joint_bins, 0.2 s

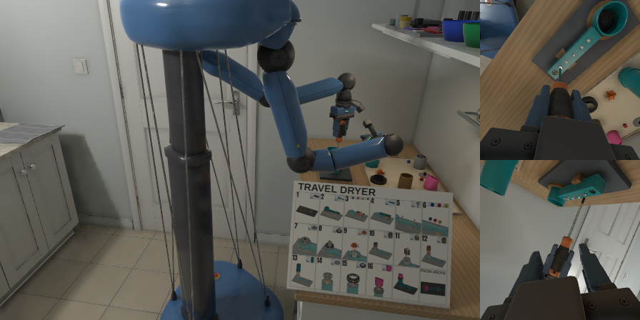R joints 39 10 94 72 -103 68, 512 -297 1021, 47 81 -34, -81 26 -52, 56. L joints -41 50 56 0 -106 113, 546 -188 1026, 0 0 -100, 95 -30 0, 31. Torso joints 738. Base. Camera -721 -939 1547, 61 67 -42, 74 -67 0

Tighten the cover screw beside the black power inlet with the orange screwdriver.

128 128 128 128 128 128 153 128 128 124 128 132 137 1 128 128 128 128
